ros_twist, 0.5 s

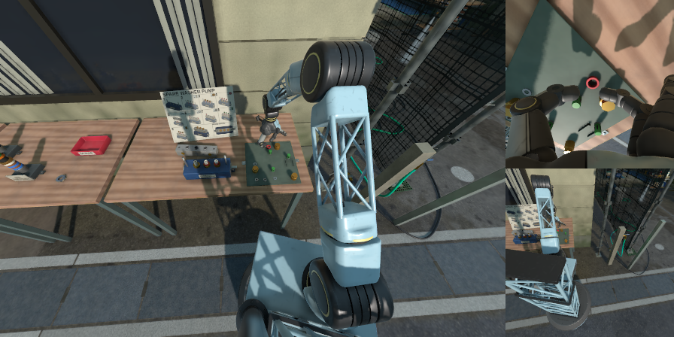R 735 296 868, -1 0 -100, 84 -55 -1, 32, tips 0 -29 158, 30 124 157, 0 26 160, -30 125 156. Base. Camera 11 220 1626, 56 13 -82, 23 -97 0

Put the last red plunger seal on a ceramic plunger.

twist: {linear: {x: 0.007, y: -0.009, z: -0.019}, angular: {x: 0.01, y: -0.01, z: 0.00}}
gripper: {position: 0.031}
thumb: {thumb_x: 0.000, thumb_y: 0.000, thumb_z: 0.000}
index: {index_x: 0.000, index_y: 0.000, index_z: 0.000}
middle: {middle_x: 0.000, middle_y: 0.000, middle_z: 0.000}
ring: {ring_x: 0.000, ring_y: 0.000, ring_z: 0.000}
cmd_vel: {linear: {x: 0.000, y: 0.000}, angular: {z: 0.000}}
